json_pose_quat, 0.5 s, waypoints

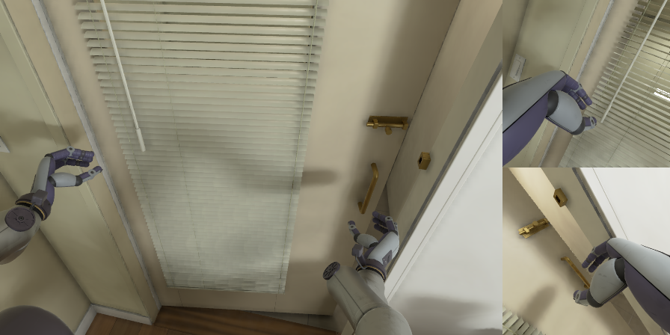R 671 -214 1062, 76 58 -30, 63 -76 13, 51, tips 17 18 137, 26 85 138, 6 86 138, -15 87 134. L 418 430 1224, 90 -27 -34, -39 -85 -34, 26, tips 16 -30 137, 24 -73 138, 5 -73 138, -14 -74 134. Camera 39 -173 1776, 66 31 -68, 43 -90 1
{"right": {"position": [0.671, -0.214, 1.062], "rotation": [0.149, -0.745, -0.309, -0.572], "gripper": 0.051, "thumb": [0.017, 0.018, 0.137], "index": [0.026, 0.085, 0.138], "middle": [0.006, 0.086, 0.138], "ring": [-0.015, 0.087, 0.134]}, "left": {"position": [0.418, 0.430, 1.224], "rotation": [0.022, -0.773, 0.269, -0.574], "gripper": 0.026, "thumb": [0.016, -0.030, 0.137], "index": [0.024, -0.073, 0.138], "middle": [0.005, -0.073, 0.138], "ring": [-0.014, -0.074, 0.134]}}

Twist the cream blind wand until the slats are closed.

{"right": {"position": [0.759, -0.217, 0.999], "rotation": [0.027, -0.722, -0.067, -0.688], "gripper": 0.052, "index": [0.025, 0.085, 0.138], "middle": [0.005, 0.086, 0.138]}, "left": {"position": [0.479, 0.418, 1.192], "rotation": [0.039, -0.721, 0.003, -0.692]}}
